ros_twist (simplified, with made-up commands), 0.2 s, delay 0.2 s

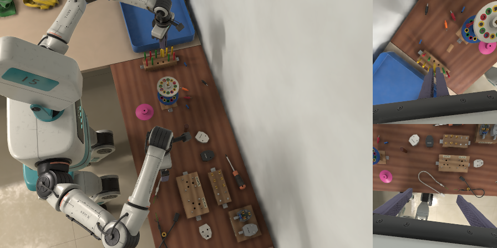R 409 -200 311, 0 0 -100, 0 -100 0, 128. L 512 371 188, 0 -1 -100, -58 -82 0, 7. Base. Camera 366 -513 1514, 12 34 -93, 98 -19 6

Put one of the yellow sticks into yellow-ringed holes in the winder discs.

right_twist: {linear: {x: 0.000, y: 0.000, z: 0.000}, angular: {x: 0.00, y: 0.00, z: 0.00}}
right_gripper: {position: 0.128}
left_twist: {linear: {x: 0.007, y: -0.138, z: 0.077}, angular: {x: -0.02, y: -0.02, z: 0.72}}
left_gripper: {position: 0.000}
cmd_vel: {linear: {x: 0.000, y: 0.000}, angular: {z: 0.00}}
